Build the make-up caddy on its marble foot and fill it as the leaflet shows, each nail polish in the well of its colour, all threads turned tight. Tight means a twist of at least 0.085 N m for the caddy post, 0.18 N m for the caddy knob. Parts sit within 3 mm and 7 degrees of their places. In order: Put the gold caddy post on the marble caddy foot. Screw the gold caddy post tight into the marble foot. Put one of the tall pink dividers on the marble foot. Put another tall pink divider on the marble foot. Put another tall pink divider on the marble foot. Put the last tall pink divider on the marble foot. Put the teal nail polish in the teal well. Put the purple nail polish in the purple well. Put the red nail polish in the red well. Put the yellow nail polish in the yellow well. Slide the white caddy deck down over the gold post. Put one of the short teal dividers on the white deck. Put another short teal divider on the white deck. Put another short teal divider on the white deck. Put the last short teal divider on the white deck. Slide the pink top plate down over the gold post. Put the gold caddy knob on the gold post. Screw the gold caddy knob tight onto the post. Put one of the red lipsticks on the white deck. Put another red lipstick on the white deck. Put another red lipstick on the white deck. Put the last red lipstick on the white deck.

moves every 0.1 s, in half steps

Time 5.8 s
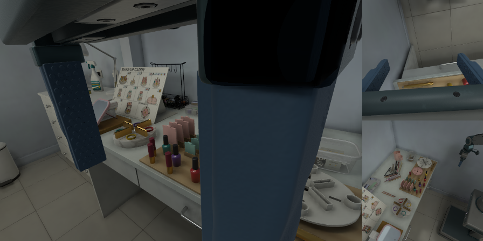C522 R492518267499600500429499570110e417415261

hold
R499494511
R494484528
R491472552500498500500
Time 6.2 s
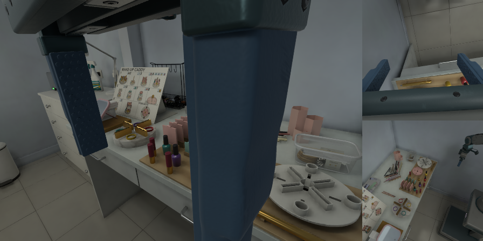C522 R491516271499600500429499570110e416414261

R486462571500496500500
R486454584500496500500
R486452590
R484460591500496500500
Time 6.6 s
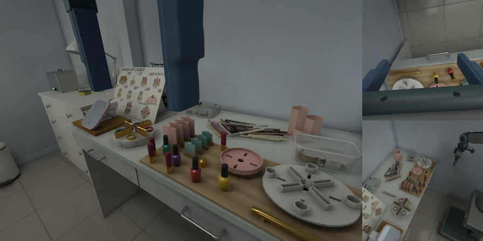C522 R488506289500600500427500568110e412413264

R486470587
R488488570
R492510543500498500500
R495518522
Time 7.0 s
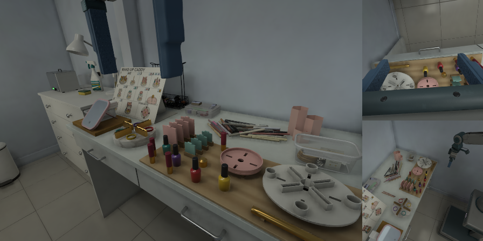C522 R486505302500600499426500567110e412414267

hold
hold
hold
hold
hold
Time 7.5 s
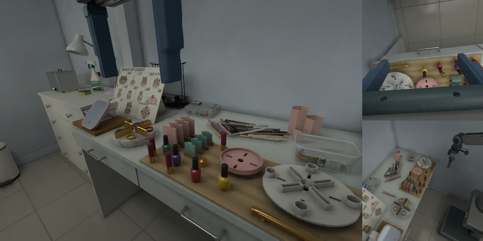C522 R486506302500600499425500567110e413414267

B505500502
B517500508
B533500516
R504502505500500500500 B546501522
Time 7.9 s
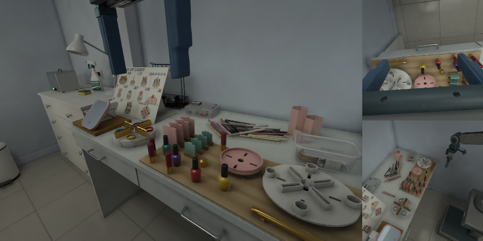C522 R488506306500600500425500566110e417414273

B554501526
R500500503 B555501526
B550501523
B539501519
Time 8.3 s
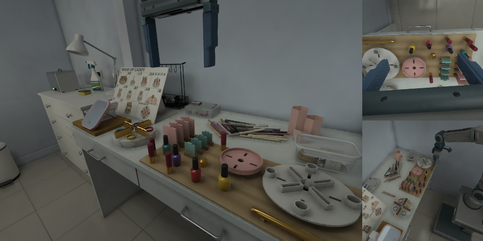C522 R500506334500600500420500559110e430414292

R499498496 B524501511
hold
hold
hold
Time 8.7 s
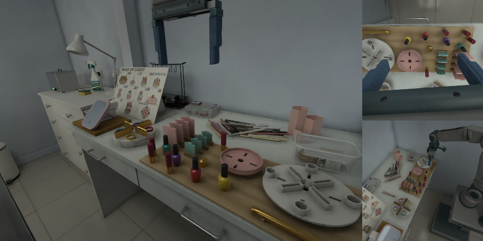C522 R502506340500600500418500558110e433414298

hold
hold
hold
R512514490503486503460
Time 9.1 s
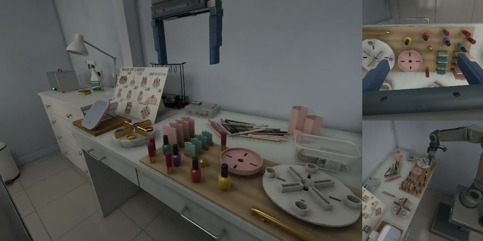C522 R502506340500600500419500558110e433414297

R528534480504470505460
R544554469508454506460
R555566463512442508460
R561572458515436509474
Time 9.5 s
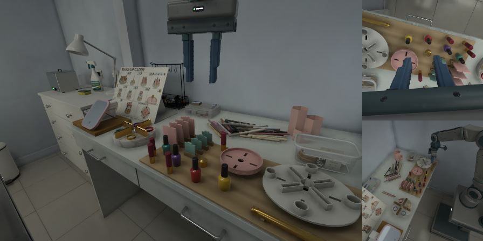C522 R509514336496600504407495536034e443417298

R562574456515434506500
R561572455517434504500
R560574456517436504500
R562576456518438503500
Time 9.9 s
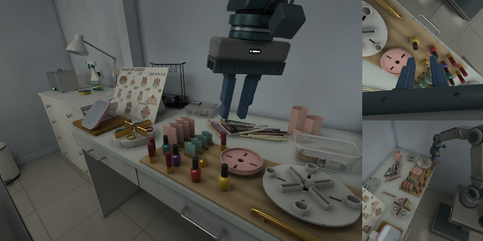C522 R523532325486598512402488482023e462426294

R559578459520438502500
R555578460521440501500
R552582462520444499500
R547588466519452498500
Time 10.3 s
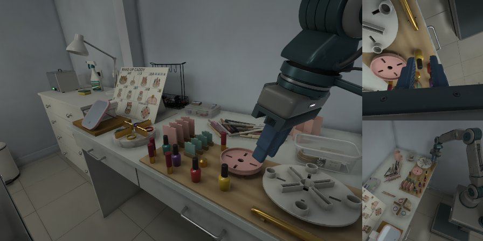C522 R536549317477596519420493441023e480441286

R540590473516460497500
R526578481512472498500
R514560491507486499500
R505534496503494497500
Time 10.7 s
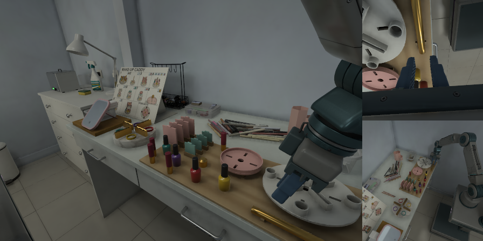C522 R541564312473594522434499425023e491455280

hold
hold
R500498500
R500502500
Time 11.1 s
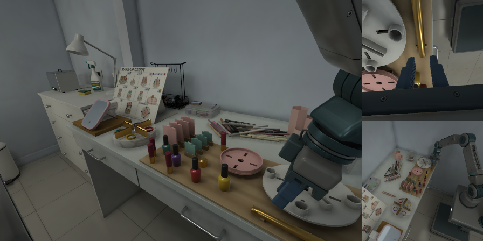C522 R542567312474594522435500424023e492456280

R500514500
R500528503500502500500
R501536504
R500538503
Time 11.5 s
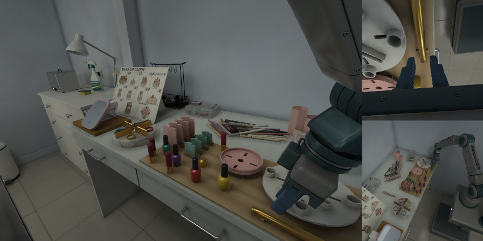C522 R542572313474594522435500424023e493459280

R498534501
R500530500
R500526500
R500524500
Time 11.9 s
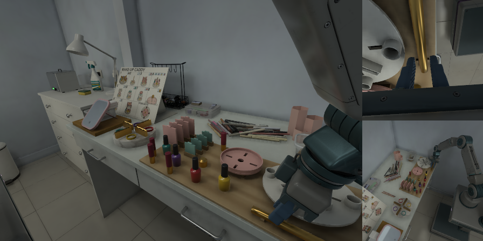C522 R542578313474594522435500424023e495463281

R500524500
R500522500
R500512500
hold
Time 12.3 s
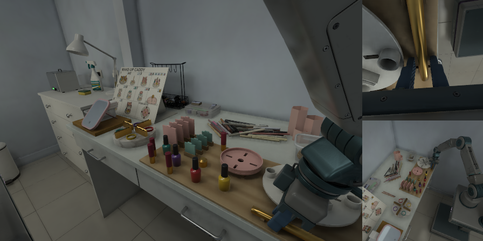C522 R542582313474594522435500424023e497466281

hold
R500500500500500500477
hold
hold
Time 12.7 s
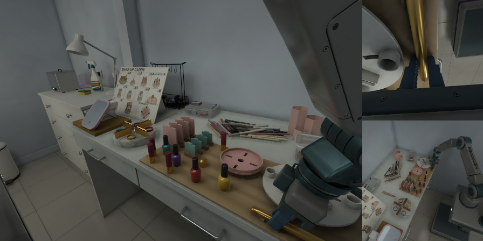C522 R542582313474594522435500424015e497466281

hold
R500496500
R498478501
R497454503
R487426513503496495500
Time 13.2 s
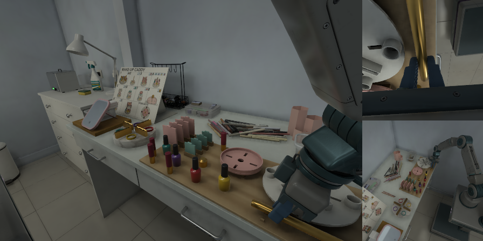C522 R541576313475594523435501424015e495463281

R474412529505492488500
R456414547508486481500
R443428560511482475500
R435446572513480471500
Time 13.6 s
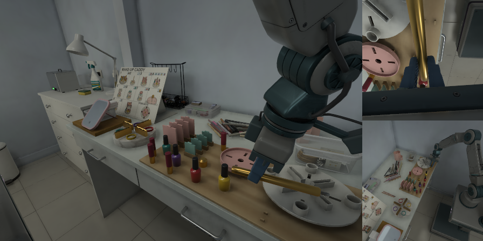C522 R532560324487595527445515418015e484445280

R430458576513478469500
R427468578512478467500
R426474579512478467500
R424480581510478465500
